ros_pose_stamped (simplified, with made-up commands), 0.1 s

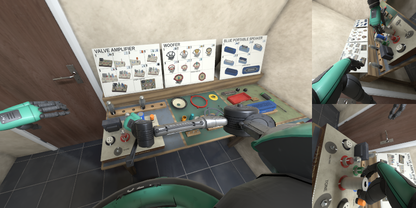R 372 -2 139, 39 -32 -86, 65 76 1, 32, tips 15 25 124, 24 72 125, 6 71 125, -10 43 56, -22 42 51. L 432 333 240, 52 -7 -85, -28 93 -24, 96, tips 15 12 123, 21 -106 124, 4 -106 125, -13 -107 122, -28 -104 102. Base. Head -14 46. Camera 89 -20 602, 66 -17 -74, -25 -97 1
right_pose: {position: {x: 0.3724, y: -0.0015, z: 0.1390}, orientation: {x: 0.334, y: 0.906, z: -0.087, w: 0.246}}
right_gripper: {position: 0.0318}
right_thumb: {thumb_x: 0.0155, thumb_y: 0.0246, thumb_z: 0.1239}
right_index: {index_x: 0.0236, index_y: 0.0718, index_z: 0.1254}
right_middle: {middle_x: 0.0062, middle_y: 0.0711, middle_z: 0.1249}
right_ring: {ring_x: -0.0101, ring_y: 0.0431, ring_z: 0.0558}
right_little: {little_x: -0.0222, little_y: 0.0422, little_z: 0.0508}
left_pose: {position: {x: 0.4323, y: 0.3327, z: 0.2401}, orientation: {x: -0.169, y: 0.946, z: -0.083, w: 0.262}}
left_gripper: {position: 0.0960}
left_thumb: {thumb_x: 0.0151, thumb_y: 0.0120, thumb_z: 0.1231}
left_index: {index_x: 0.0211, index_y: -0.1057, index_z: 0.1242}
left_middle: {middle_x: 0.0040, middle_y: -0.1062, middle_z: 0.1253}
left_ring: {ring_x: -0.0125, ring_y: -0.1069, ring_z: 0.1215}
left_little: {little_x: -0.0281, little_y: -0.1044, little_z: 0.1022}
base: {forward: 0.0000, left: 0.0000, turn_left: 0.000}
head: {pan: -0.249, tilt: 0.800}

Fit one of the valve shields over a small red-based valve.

right_pose: {position: {x: 0.3722, y: -0.0015, z: 0.1354}, orientation: {x: 0.333, y: 0.906, z: -0.087, w: 0.245}}
right_gripper: {position: 0.0169}
right_thumb: {thumb_x: 0.0176, thumb_y: 0.0551, thumb_z: 0.1129}
right_index: {index_x: 0.0216, index_y: 0.0548, index_z: 0.1209}
right_middle: {middle_x: 0.0060, middle_y: 0.0562, middle_z: 0.1194}
right_ring: {ring_x: -0.0102, ring_y: 0.0434, ring_z: 0.0557}
right_little: {little_x: -0.0218, little_y: 0.0422, little_z: 0.0507}
left_pose: {position: {x: 0.4323, y: 0.3327, z: 0.2403}, orientation: {x: -0.169, y: 0.946, z: -0.082, w: 0.262}}
base: {forward: 0.0000, left: 0.0001, turn_left: 0.000}
head: {pan: -0.250, tilt: 0.798}
